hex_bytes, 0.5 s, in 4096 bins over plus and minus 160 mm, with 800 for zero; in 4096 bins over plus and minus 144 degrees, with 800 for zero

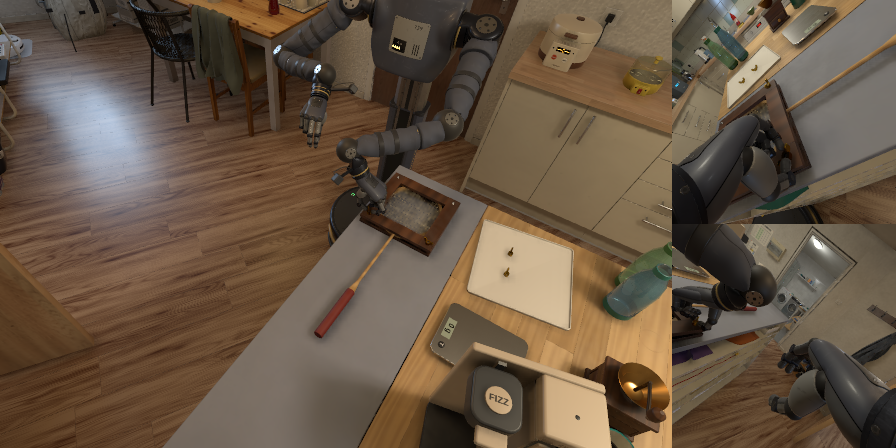R -15 804 1030, -8 93 -37, -21 -38 -90, 42, tips 15 18 124, 24 75 126, 6 75 126, -10 40 66, -22 39 59. L 170 928 841, 0 100 0, -88 0 48, 5, tips 18 -33 107, 18 -61 108, 6 -44 74, -10 -40 66, -21 -39 59. Base. Camera 967, 5 76 64, 100 -7 0

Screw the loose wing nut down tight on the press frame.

80080080080080080090380080080080080080080080080080080080080080080081E7DE8278037FEB2AF21800800800800800800800800800800800800800800800800800800
